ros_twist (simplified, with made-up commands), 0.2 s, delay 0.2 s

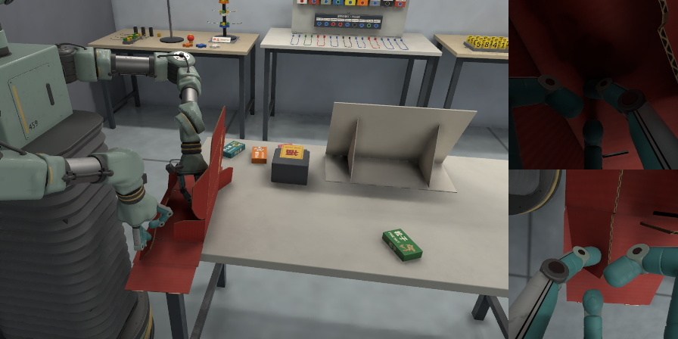R 439 -177 837, 2 23 -97, 95 -31 -5, 10, tips 0 0 147, 17 10 109, -17 9 109. L 496 35 796, 11 -38 -92, -99 -11 -7, 11, tips 0 -3 144, 16 -9 108, -17 -10 109. Base. Camera 808 -880 1469, -12 86 -50, 99 15 1

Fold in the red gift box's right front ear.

right_twist: {linear: {x: -0.004, y: 0.075, z: 0.007}, angular: {x: -0.04, y: 0.34, z: -1.24}}
right_gripper: {position: 0.014}
right_thumb: {thumb_x: 0.000, thumb_y: 0.000, thumb_z: 0.000}
right_index: {index_x: 0.000, index_y: 0.000, index_z: 0.000}
right_middle: {middle_x: 0.000, middle_y: 0.000, middle_z: 0.000}
left_twist: {linear: {x: 0.001, y: 0.002, z: -0.001}, angular: {x: 0.00, y: 0.00, z: 0.00}}
left_gripper: {position: 0.026}
left_thumb: {thumb_x: 0.000, thumb_y: -0.005, thumb_z: 0.001}
left_index: {index_x: 0.000, index_y: 0.000, index_z: 0.000}
left_middle: {middle_x: 0.000, middle_y: 0.000, middle_z: 0.000}
cmd_vel: {linear: {x: 0.000, y: 0.000}, angular: {z: 0.00}}
